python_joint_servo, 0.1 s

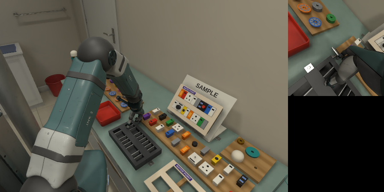R joints -69 44 103 17 22, 228 500 33, -32 -22 -92, 60 71 -38, 54, tips 15 -1 124, 15 93 125, 6 44 74. Torso joints 641. Base. Camera 265 -194 718, 3 81 -58, 100 -4 -1
arm.servo_j([-1.196, 0.769, 1.794, 0.302, 0.379])
arm.gripper.move(0.054)
arm.move_thumb(0.015, -0.001, 0.124)
arm.move_index(0.015, 0.093, 0.125)
arm.move_middle(0.006, 0.044, 0.074)
torso.move(0.641)
base.move(0.000, 0.000, 0.000)

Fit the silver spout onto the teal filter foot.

arm.servo_j([-1.226, 0.795, 1.741, 0.329, 0.383])
arm.gripper.move(0.055)
arm.move_index(0.015, 0.094, 0.125)
